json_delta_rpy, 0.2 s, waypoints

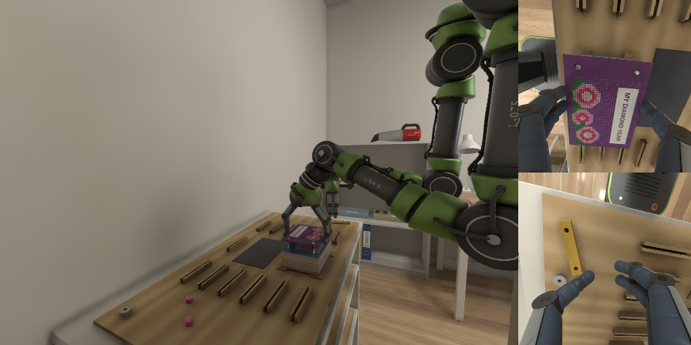R 443 -248 70, -2 8 -100, -28 96 8, 28, tips 0 -23 145, 12 22 146, -12 22 147. L 448 88 98, 0 0 -100, 100 0 0, 99, tips 0 58 146, 12 -59 147, -12 -59 147. Base. Camera 242 731 357, 48 -87 -11, -88 -48 -3

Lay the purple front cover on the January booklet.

{"right": {"position": {"x": -1.6, "y": -7.3, "z": -0.6}, "thumb": {"thumb_x": 0.0, "thumb_y": -0.1, "thumb_z": 0.0}, "index": {"index_x": 0.0, "index_y": 0.1, "index_z": -0.1}, "middle": {"middle_x": 0.0, "middle_y": -0.5, "middle_z": -0.1}}, "left": {"position": {"x": -0.1, "y": 0.2, "z": -9.6}, "grip": 0.67, "thumb": {"thumb_x": 0.0, "thumb_y": -17.1, "thumb_z": 0.9}, "index": {"index_x": 0.0, "index_y": 16.8, "index_z": 1.1}, "middle": {"middle_x": 0.0, "middle_y": 14.9, "middle_z": 1.2}}}
